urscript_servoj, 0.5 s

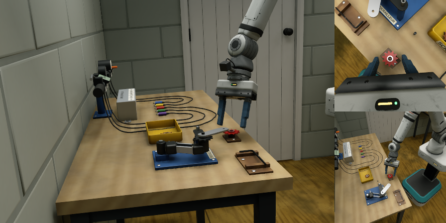R joints 12 31 121 63 20 75, 571 -42 50, 35 24 -91, 57 -82 0, 60. Torso joints 489. Camera 1099 828 352, -35 -91 -25, -93 37 -7
servoj([0.2161, 0.5415, 2.1199, 1.0928, 0.3557, 1.3003])
rq_move(115)
set_torso([0.489])

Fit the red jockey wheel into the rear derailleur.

servoj([0.2104, 0.5871, 2.1277, 1.2554, 0.3229, 1.1697])
